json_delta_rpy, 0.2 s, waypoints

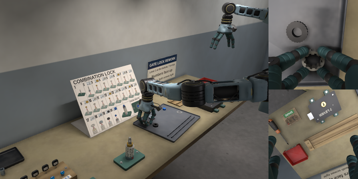R 471 -199 378, 0 0 -100, 44 90 0, 112, tips 19 -66 131, 19 66 131, -19 66 131, -19 -66 131. L 564 368 20, 0 0 -100, -9 100 0, 12, tips 19 14 129, 19 -15 130, -19 -14 130, -19 14 130. Base. Camera -143 1153 660, 66 -64 -39, -69 -72 2

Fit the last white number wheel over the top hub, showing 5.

{"right": {"position": {"x": -0.3, "y": 0.2, "z": 0.3}}, "left": {"position": {"x": -8.0, "y": 15.9, "z": 35.8}, "rotation": {"roll": -0.1, "pitch": 0.1, "yaw": -5.5}, "grip": 0.00, "thumb": {"thumb_x": -0.4, "thumb_y": -5.9, "thumb_z": -1.9}, "index": {"index_x": 0.0, "index_y": 8.4, "index_z": -3.2}, "middle": {"middle_x": 0.0, "middle_y": 12.5, "middle_z": -4.6}, "ring": {"ring_x": 0.0, "ring_y": -10.5, "ring_z": -3.9}}, "base": {"forward": 0.2, "left": 0.1, "turn_left": 0.0}}
